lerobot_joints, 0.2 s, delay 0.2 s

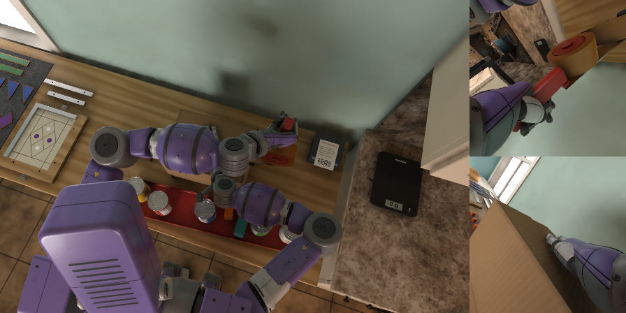R joints 102 42 -102 124 15 -56 75, 495 -15 188, 37 11 -92, 78 51 37, 30, tips 56 104 74, 27 144 97, 4 153 102, -18 145 97. L joints 125 0 -84 86 43 -56 -41, 571 -214 480, 100 -3 -8, 7 89 44, 0, tips 39 -75 93, 20 -41 110, 6 -31 73, -7 -24 71. Torso joints 481. Base. Camera 153 -181 1219, 33 8 -94, 26 -97 1
{"right_j1.pos": 102.1, "right_j2.pos": 41.9, "right_j3.pos": -102.4, "right_j4.pos": 124.3, "right_j5.pos": 15.5, "right_j6.pos": -56.0, "right_j7.pos": 75.4, "right_grip.pos": 31, "right_thumb_x.pos": 55.9, "right_thumb_y.pos": 103.6, "right_thumb_z.pos": 74.2, "right_index_x.pos": 27.0, "right_index_y.pos": 143.5, "right_index_z.pos": 96.6, "right_middle_x.pos": 4.4, "right_middle_y.pos": 153.1, "right_middle_z.pos": 101.9, "right_ring_x.pos": -17.5, "right_ring_y.pos": 144.9, "right_ring_z.pos": 97.2, "left_j1.pos": 124.6, "left_j2.pos": 0.1, "left_j3.pos": -84.2, "left_j4.pos": 86.3, "left_j5.pos": 43.4, "left_j6.pos": -56.4, "left_j7.pos": -41.0, "left_grip.pos": 0, "left_thumb_x.pos": 39.0, "left_thumb_y.pos": -74.7, "left_thumb_z.pos": 93.1, "left_index_x.pos": 20.3, "left_index_y.pos": -41.3, "left_index_z.pos": 110.4, "left_middle_x.pos": 6.0, "left_middle_y.pos": -31.4, "left_middle_z.pos": 72.6, "left_ring_x.pos": -7.2, "left_ring_y.pos": -24.2, "left_ring_z.pos": 71.1, "t1.pos": 481.1, "forward.pos": 0.0, "left.pos": 0.0, "turn_left.pos": 0.0}

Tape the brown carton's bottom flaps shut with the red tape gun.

{"right_j1.pos": 102.6, "right_j2.pos": 41.3, "right_j3.pos": -102.9, "right_j4.pos": 123.4, "right_j5.pos": 17.7, "right_j6.pos": -56.4, "right_j7.pos": 74.5, "right_grip.pos": 15, "right_thumb_x.pos": 55.5, "right_thumb_y.pos": 103.2, "right_thumb_z.pos": 75.9, "right_index_x.pos": 25.6, "right_index_y.pos": 135.2, "right_index_z.pos": 105.0, "right_middle_x.pos": 4.5, "right_middle_y.pos": 148.1, "right_middle_z.pos": 107.9, "right_ring_x.pos": -17.5, "right_ring_y.pos": 144.4, "right_ring_z.pos": 97.5, "left_j1.pos": 117.7, "left_j2.pos": 17.6, "left_j3.pos": -79.2, "left_j4.pos": 103.2, "left_j5.pos": 33.7, "left_j6.pos": -51.5, "left_j7.pos": -29.1, "left_grip.pos": 0, "left_thumb_x.pos": 38.9, "left_thumb_y.pos": -89.9, "left_thumb_z.pos": 72.5, "left_index_x.pos": 19.3, "left_index_y.pos": -33.6, "left_index_z.pos": 106.1, "left_middle_x.pos": 5.3, "left_middle_y.pos": -33.3, "left_middle_z.pos": 71.0, "left_ring_x.pos": -7.8, "left_ring_y.pos": -24.1, "left_ring_z.pos": 68.2, "t1.pos": 480.3, "forward.pos": 0.0, "left.pos": 0.2, "turn_left.pos": 0.0}
